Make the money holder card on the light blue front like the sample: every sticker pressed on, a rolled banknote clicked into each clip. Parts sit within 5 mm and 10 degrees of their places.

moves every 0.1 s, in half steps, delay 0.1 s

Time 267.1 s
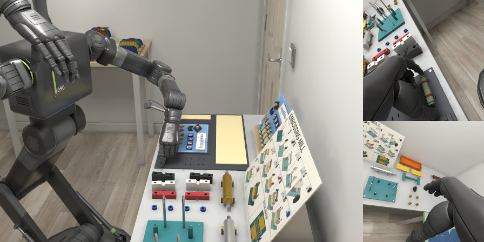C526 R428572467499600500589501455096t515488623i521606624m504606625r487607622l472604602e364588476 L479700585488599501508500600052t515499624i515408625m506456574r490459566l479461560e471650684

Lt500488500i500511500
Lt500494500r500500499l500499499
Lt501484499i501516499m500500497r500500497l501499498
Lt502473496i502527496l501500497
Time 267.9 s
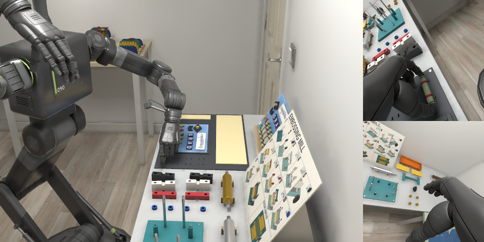C526 R428572467499600500589501455096t515488623i521606624m504606625r487607622l472604602e364588476 L479700586488599501508500600040t515491624i515416625m506456569r490460562l479461556e471650684

Lm500500497l500499498
Lm500500497r500500497l500499498
hold
L500496502m500500497r499499497l500499498
hold
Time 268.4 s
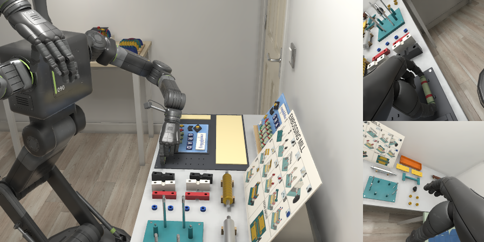C526 R428572467499600500589501455096t515488623i521606624m504606625r487607622l472604602e364588476 L479700586488599501508500600040t515491624i515416625m506456566r491460559l479460553e471650684

L498490502
L498482502m500499499r500499499l500499499
L500474502500498500500
L502468504500492500500
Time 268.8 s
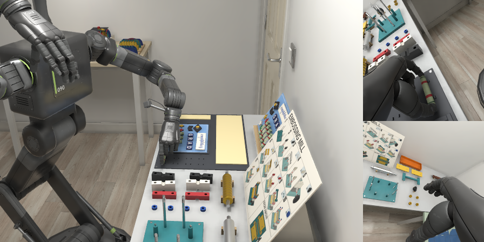C526 R428572467499600500589501455096t515488623i521606624m504606625r487607622l472604602e364588476 L479699586488599501508500600040t515491624i515416625m506456564r490459557l478459552e471650684

L501464506500482498500r500499499
L503460510502470498500
L503466514502462498500
L504480519502458498500
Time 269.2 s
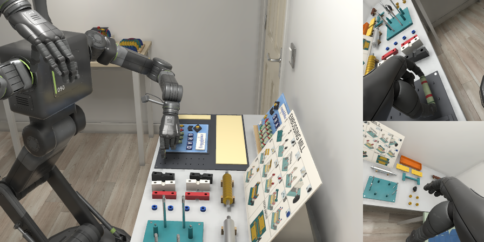C526 R428572467499600500589501455096t515488623i521606624m504606625r487607622l472604602e364588476 L479692586488599500497499600040t515491624i515416625m506455563r490458556l478458551e472647687

L506494521502458496500
L508498523502458496500
L507498525502458498500
L509498527502458498500
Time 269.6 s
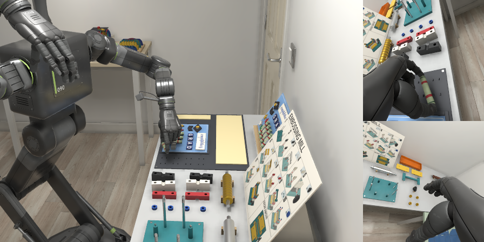C526 R428572467499600500589501455096t515488623i521606624m504606625r487607622l472604602e364588476 L481690590491600499466498594040t515491624i515416625m506455563r490457556l478458551e469647693

L511500529502456496500
L511500529502458496500
L511498531502456496500
L511498531502458498500
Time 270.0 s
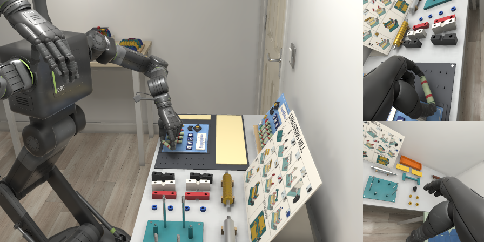C526 R428572467499600500589501455096t515488623i521606624m504606625r487607622l472604602e364588476 L483690595493600498442497582040t515491624i515416625m506455563r490457556l478458551e467648695

L509498529502458498500
L509500529502458496500
L509498527502458496500e496508496
L509500525504458496500e499510492
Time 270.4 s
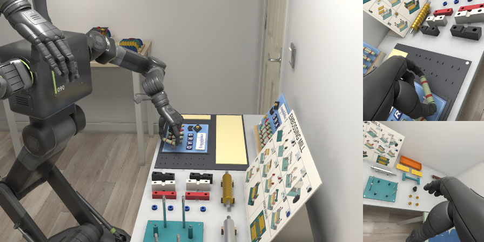C526 R428572467499600500589501455096t515488623i521606624m504606625r487607622l472604602e364588476 L485690602496600498419498559040t515491624i515416625m506455563r490457556l478458551e464650697

L508502523504458498500e499514486
L506506521502458498500
L506510519502458496500
L507514515502458496500
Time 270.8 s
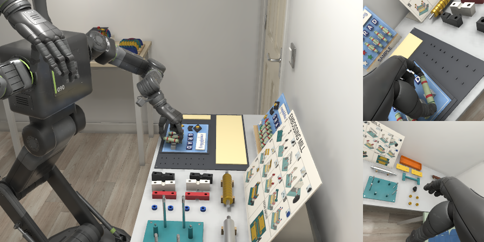C526 R428572467499600500589501455096t515488623i521606624m504606625r487607622l472604602e364588476 L487691606498600498406499533040t515491624i515416625m506455563r490457556l478458551e463653694

L505518511502464498500
L503516508502474498500
L499510506502486498500
hold
